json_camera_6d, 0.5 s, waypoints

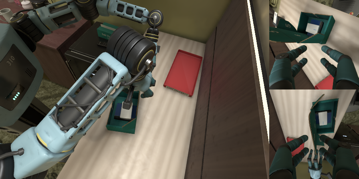R 11 -2 448, 8 31 95, -97 -21 15, 27, tips 19 -22 131, 19 22 131, -19 22 131, -19 -22 131. L 47 -93 633, -19 92 34, -23 -37 90, 34, tips 18 25 131, 19 -25 131, -19 -25 131, -19 25 131. Base. Camera 1534, 4 -54 -84
{"right": {"position": [0.011, -0.002, 0.448], "rotation": [-0.244, 0.927, -0.286, -0.967, -0.210, 0.146], "gripper": 0.027, "thumb": [0.019, -0.022, 0.131], "index": [0.019, 0.022, 0.131], "middle": [-0.019, 0.022, 0.131], "ring": [-0.019, -0.022, 0.131]}, "left": {"position": [0.047, -0.093, 0.633], "rotation": [-0.955, -0.091, -0.282, -0.230, -0.374, 0.898], "gripper": 0.034, "thumb": [0.018, 0.025, 0.131], "index": [0.019, -0.025, 0.131], "middle": [-0.019, -0.025, 0.131], "ring": [-0.019, 0.025, 0.131]}, "base": [0.000, 0.000, 0.000]}

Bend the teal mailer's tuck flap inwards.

{"right": {"position": [0.020, -0.024, 0.460], "rotation": [-0.143, 0.939, -0.313, -0.987, -0.111, 0.118], "gripper": 0.027, "thumb": [0.019, -0.022, 0.131], "index": [0.019, 0.022, 0.131], "middle": [-0.019, 0.022, 0.131], "ring": [-0.019, -0.022, 0.131]}, "left": {"position": [0.058, -0.080, 0.651], "rotation": [-0.778, -0.069, -0.625, -0.591, -0.256, 0.765], "gripper": 0.034, "thumb": [0.018, 0.025, 0.131], "index": [0.019, -0.025, 0.131], "middle": [-0.019, -0.026, 0.131], "ring": [-0.019, 0.025, 0.131]}, "base": [0.000, 0.000, 0.000]}
